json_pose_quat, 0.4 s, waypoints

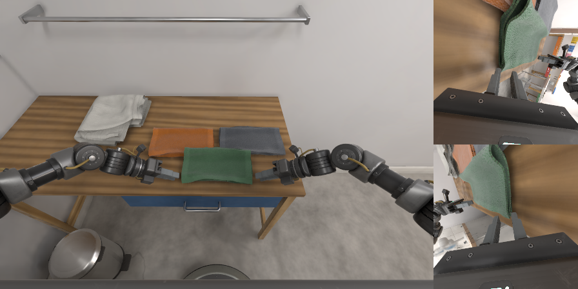R 483 -165 864, 10 78 -62, 12 -62 -77, 25. L 486 161 864, 9 -79 -61, -13 -62 78, 22. Base. Head 0 52. Camera 126 0 1521, 61 0 -79, 0 -100 0
{"right": {"position": [0.483, -0.165, 0.864], "rotation": [0.432, -0.898, -0.032, -0.070], "gripper": 0.025}, "left": {"position": [0.486, 0.161, 0.864], "rotation": [0.436, 0.897, -0.040, 0.068], "gripper": 0.022}, "base": [0.000, 0.000, 0.000], "head": [0.000, 0.909]}

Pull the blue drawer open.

{"right": {"position": [0.487, -0.186, 0.909], "rotation": [0.417, -0.901, -0.048, -0.110], "gripper": 0.028}, "left": {"position": [0.490, 0.181, 0.909], "rotation": [0.419, 0.900, -0.057, 0.109], "gripper": 0.028}}
